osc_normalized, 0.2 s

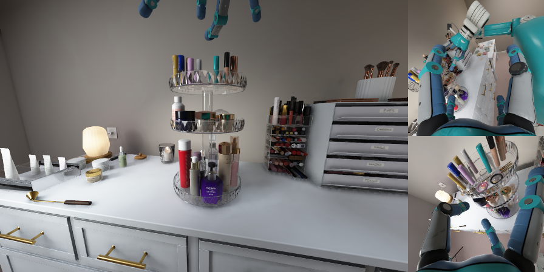R 428 60 442, 80 35 -49, -38 -34 -86, 35, tips 0 -24 123, 96 0 108, 0 23 123, -96 0 109. L 228 231 474, 32 -93 -18, -84 -37 40, 126, tips 0 73 123, 73 0 123, 0 -73 123, -73 0 123. Camera 168 16 295, 97 17 -19, 17 -98 0

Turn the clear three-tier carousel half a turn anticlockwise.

[0.023, 0.107, 0.000, 0.066, 0.133, -0.168, 0.45, 0.000, 0.000, 0.000, 0.000, 0.000, 0.000, 0.000, 0.000, 0.000, 0.000, 0.000, 0.000, 0.000, 0.000, 0.000, 0.000, 0.000, 0.000, -1.00, 0.000, 0.000, 0.000, 0.000, 0.000, 0.000, 0.000, 0.000, 0.000, 0.000, 0.000, 0.000]
